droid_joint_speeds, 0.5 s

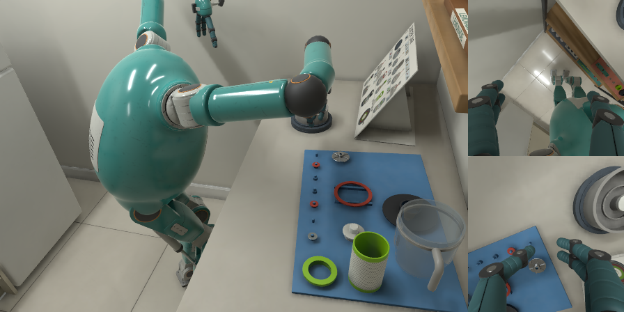R joints 115 83 -82 115 105 -86 21, 451 -250 115, 0 0 -100, 81 58 0, 34, tips 0 -26 146, 12 25 147, -12 25 147. L joints 153 95 -85 131 -45 102 -19, 287 236 278, 0 0 -100, 0 -100 0, 126, tips 0 75 145, 12 -74 147, -12 -74 147. Torso joints 416. Base. Camera -142 -1112 767, 27 75 -60, 91 -40 -9

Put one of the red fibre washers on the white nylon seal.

[-0.29, 0.59, -0.04, 0.31, -0.12, 0.20, -0.36, 0.73, 0.000, 0.000, 0.000, 0.000, 0.000, 0.000, 0.000, 0.000, 0.000, 0.00, 0.00, 0.00, 0.00, 0.00, 0.00, 0.00, 0.00, 0.000, 0.000, 0.000, 0.000, 0.000, 0.000, 0.000, 0.000, 0.000, 0.000, 0.000, 0.000, 0.000]
